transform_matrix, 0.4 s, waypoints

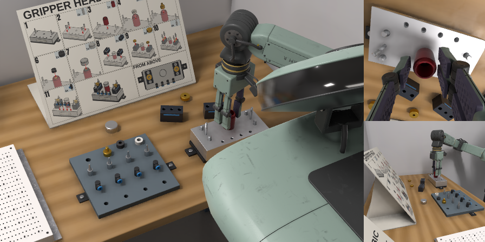R 620 -147 86, 0 0 -100, -26 96 0, 38. Base. Camera -271 483 1070, 64 -36 -68, -47 -88 3
matrix: -0.964 -0.264 0.000 0.620 -0.264 0.964 0.002 -0.147 0.000 0.002 -1.000 0.086; gripper: 0.038
base: 0.000 0.000 0.000

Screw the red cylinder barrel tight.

matrix: -0.950 -0.311 0.001 0.620 -0.311 0.950 0.002 -0.147 -0.002 0.002 -1.000 0.085; gripper: 0.000
